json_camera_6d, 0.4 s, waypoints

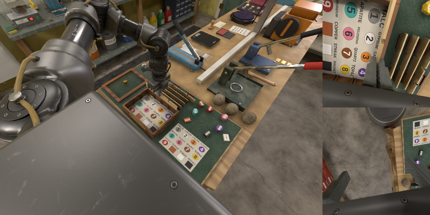R 340 158 216, 0 57 82, -74 -55 38, 110. L -11 -74 740, -1 55 84, 70 -59 40, 3. Base. Head 42 55. Camera 683, 0 -57 -82
{"right": {"position": [0.340, 0.158, 0.216], "rotation": [-0.669, 0.611, -0.422, -0.743, -0.552, 0.379], "gripper": 0.110}, "left": {"position": [-0.011, -0.074, 0.740], "rotation": [-0.711, -0.592, 0.380, 0.703, -0.589, 0.398], "gripper": 0.003}, "base": [0.000, 0.000, 0.000], "head": [0.733, 0.965]}

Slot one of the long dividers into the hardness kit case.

{"right": {"position": [0.340, 0.158, 0.216], "rotation": [-0.670, 0.612, -0.422, -0.743, -0.552, 0.379], "gripper": 0.110}, "left": {"position": [-0.045, -0.039, 0.738], "rotation": [-0.711, -0.594, 0.377, 0.703, -0.585, 0.404], "gripper": 0.000}, "base": [0.000, 0.000, 0.000], "head": [0.733, 0.964]}
